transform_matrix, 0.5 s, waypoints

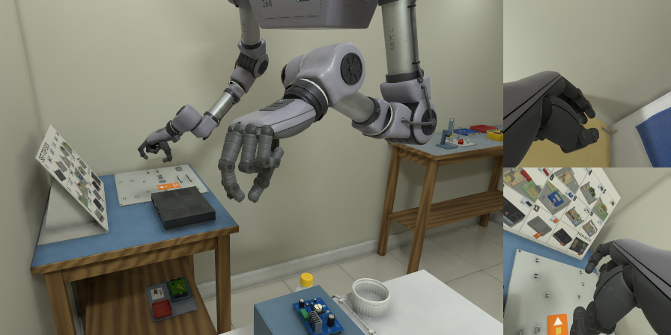R 205 -545 136, -1 -28 -96, 69 -70 19, 34, tips 15 13 113, 24 80 114, 5 44 75, -11 40 67, -27 38 59. L 437 314 372, 35 14 -93, -94 10 -33, 14, tips 15 -32 124, 22 -62 125, 5 -61 126, -11 -40 66, -27 -37 60. Base. Camera 702 666 566, -58 -74 -34, -79 62 1
right matrix: 0.728 0.686 -0.014 0.205 0.656 -0.701 -0.279 -0.545 -0.201 0.194 -0.960 0.136; gripper: 0.034; thumb: 0.015 0.013 0.113; index: 0.024 0.080 0.114; middle: 0.005 0.044 0.075; ring: -0.011 0.040 0.067; little: -0.027 0.038 0.059
left matrix: -0.049 -0.937 0.347 0.437 -0.985 0.103 0.138 0.314 -0.165 -0.335 -0.928 0.372; gripper: 0.014; thumb: 0.015 -0.032 0.124; index: 0.022 -0.062 0.125; middle: 0.005 -0.061 0.126; ring: -0.011 -0.040 0.066; little: -0.027 -0.037 0.060
base: 0.000 0.000 0.000

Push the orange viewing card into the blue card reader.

right matrix: 0.922 0.379 -0.084 0.170 0.333 -0.883 -0.330 -0.620 -0.200 0.277 -0.940 0.145; gripper: 0.035; index: 0.024 0.080 0.113; middle: 0.005 0.044 0.074
left matrix: -0.049 -0.937 0.346 0.437 -0.985 0.103 0.139 0.314 -0.165 -0.334 -0.928 0.372; thumb: 0.015 -0.031 0.124; index: 0.022 -0.061 0.125; ring: -0.012 -0.040 0.066; little: -0.027 -0.037 0.059
